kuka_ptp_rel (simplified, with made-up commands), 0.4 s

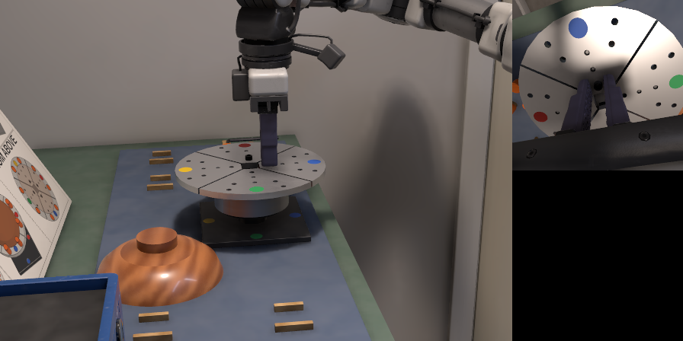R joints 63 96 -77 123 -77 98 -124, 635 -9 110, 0 1 -100, -8 100 1, 15. Torso joints 570. Camera 589 959 446, 6 -94 -35, -100 -6 -3

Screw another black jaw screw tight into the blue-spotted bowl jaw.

PTP_REL {A1 -0.30, A2 -1.11, A3 0.57, A4 -0.19, A5 -0.45, A6 1.17, A7 -31.79}
GRIP(2.7)
